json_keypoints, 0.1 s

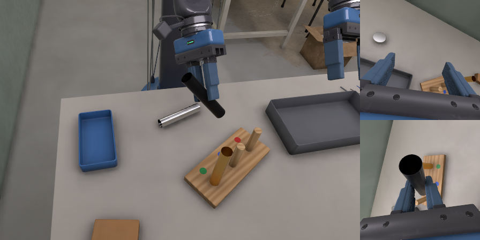R 620 -62 199, 71 13 -70, -48 -63 -61, 24. L 633 232 260, 77 3 -64, 21 -95 21, 94. Camera 992 -202 579, -62 15 -77, 13 99 9
{"right": {"points": [535.4, -77.5, 282.9, 630.8, -47.9, 212.8, 609.5, -75.8, 186.0]}, "left": {"points": [540.8, 229.1, 337.4, 644.7, 177.9, 272.4, 620.7, 286.6, 248.1]}}

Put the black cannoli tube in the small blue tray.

{"right": {"points": [532.6, -99.4, 282.4, 622.9, -79.8, 205.2, 611.6, -89.8, 192.1]}, "left": {"points": [540.7, 229.2, 337.4, 644.7, 178.0, 272.4, 620.5, 286.8, 248.1]}}
